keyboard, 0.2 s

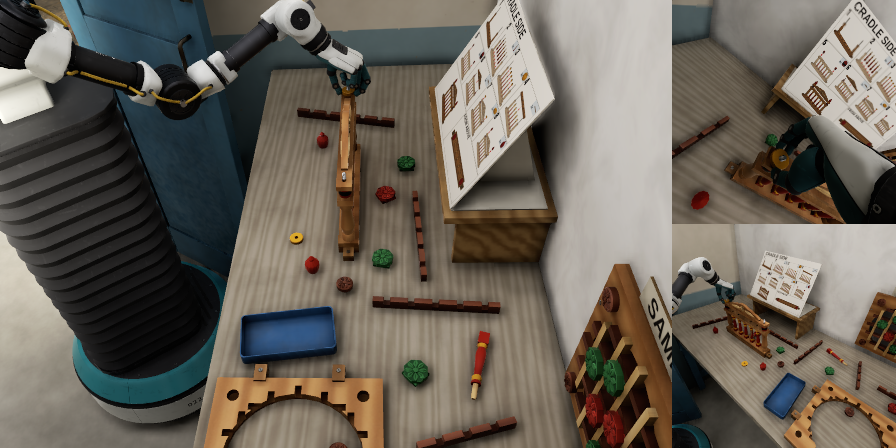R -22 807 1194, 0 100 0, 100 0 -4, 26, tips 15 26 124, 24 67 125, 6 67 125, -10 40 64, -21 39 57. Base. Camera 1024, -5 73 68, 100 6 0

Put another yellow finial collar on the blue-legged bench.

> a1 r15 x15 ring 0 0 -2 little 0 0 -2
